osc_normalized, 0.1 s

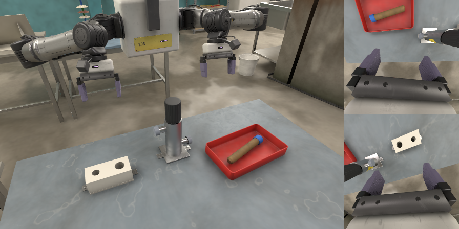R 566 -323 300, 33 -5 -94, -17 -99 0, 94. L 571 95 300, 31 -5 -95, -17 -98 0, 94. Camera 1186 -328 632, -76 29 -58, 37 93 -2

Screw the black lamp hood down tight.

[0.000, 0.000, 0.000, 0.000, 0.000, 0.000, -0.99, -0.009, 0.032, -0.001, -0.001, -0.014, -0.015, -0.99]
